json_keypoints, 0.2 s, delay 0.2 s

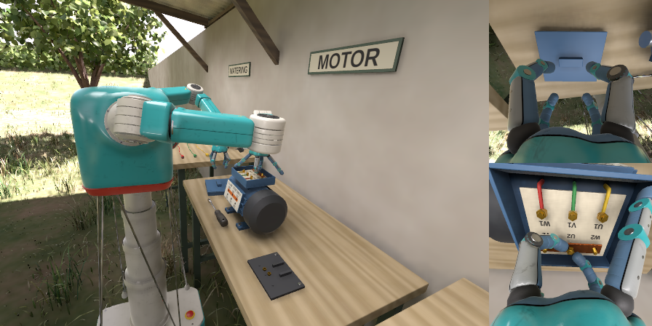R 462 -89 961, 0 1 -100, 62 78 0, 14, tips 0 -14 111, 96 0 109, 0 13 111, -96 0 109. L 383 214 895, 1 0 -100, 63 -78 1, 64, tips 0 38 123, 38 0 123, 0 -39 123, -38 0 123. Base. Camera 81 -885 1291, 35 88 -32, 93 -36 5
{"right": {"points": [462.5, -89.6, 1081.0, 451.8, -102.2, 961.0, 472.7, -75.7, 961.1], "thumb": [0.0, -13.7, 111.3], "index": [96.1, 0.0, 108.7], "middle": [0.0, 13.5, 111.2], "ring": [-96.0, 0.0, 108.6]}, "left": {"points": [381.8, 214.2, 1015.3, 409.2, 181.3, 895.7, 356.7, 246.4, 895.0], "thumb": [0.0, 38.5, 123.4], "index": [38.3, 0.0, 123.2], "middle": [0.0, -38.5, 123.2], "ring": [-38.3, 0.0, 123.1]}, "base": [0.0, 0.0, 0.000]}

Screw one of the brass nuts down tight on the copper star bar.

{"right": {"points": [462.4, -89.6, 1081.2, 456.1, -96.8, 961.2, 468.5, -81.1, 961.2], "thumb": [0.0, -5.8, 108.2], "index": [95.3, 0.0, 108.8], "middle": [0.0, 4.7, 106.7], "ring": [-95.1, 0.0, 109.5]}, "left": {"points": [381.6, 214.2, 1015.4, 409.1, 181.3, 895.8, 356.5, 246.3, 895.0], "thumb": [0.0, 38.3, 123.6], "index": [38.9, 0.0, 123.5], "middle": [0.0, -38.9, 123.6], "ring": [-38.9, 0.0, 123.5]}}
